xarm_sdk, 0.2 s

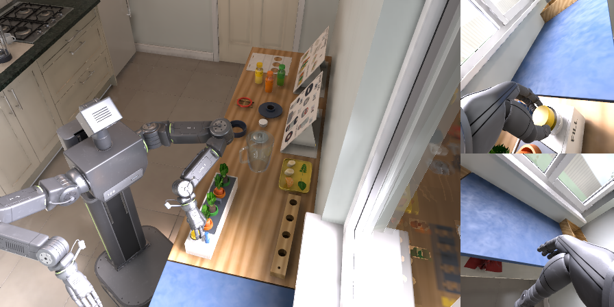R 468 -362 1111, 0 0 -100, 100 0 0, 81, tips 13 -10 103, 18 89 104, 3 90 105, -11 90 102, -24 88 86. L 461 88 965, 2 -1 -100, -98 20 -3, 32, tips 13 -18 104, 20 -63 106, 5 -62 105, -9 -35 47, -18 -35 43. Base. Camera 1167 -435 2306, -49 50 -71, 72 69 0
right.set_servo_cartesian([468.2, -362.3, 1111.4, -179.9, -0.1, 90.0])
right.set_gripper_position(850)
right.move_thumb(12.6, -10.4, 103.3)
right.move_index(17.7, 89.0, 104.3)
right.move_middle(3.3, 89.6, 105.3)
right.move_ring(-10.5, 89.9, 102.2)
right.move_little(-23.7, 87.8, 85.8)
left.set_servo_cartesian([461.2, 87.6, 965.3, -178.5, -0.5, -101.6])
left.set_gripper_position(334)
left.move_thumb(12.9, -18.5, 104.3)
left.move_index(19.8, -63.0, 105.6)
left.move_middle(5.3, -62.4, 105.1)
left.move_ring(-8.8, -35.2, 47.4)
left.move_little(-18.3, -34.9, 43.1)
base.move(0.0, 0.0, 0.0)

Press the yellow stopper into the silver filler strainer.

right.set_servo_cartesian([468.0, -362.0, 1111.5, -179.9, 0.0, 90.0])
left.set_servo_cartesian([461.4, 87.5, 962.2, -178.6, -0.5, -101.6])
left.set_gripper_position(165)
left.move_thumb(15.9, -50.9, 91.3)
left.move_index(18.3, -45.0, 100.6)
left.move_middle(4.8, -47.4, 100.1)
left.move_ring(-9.0, -35.3, 47.1)
left.move_little(-18.0, -35.0, 43.2)
base.move(-0.1, 0.1, 0.0)
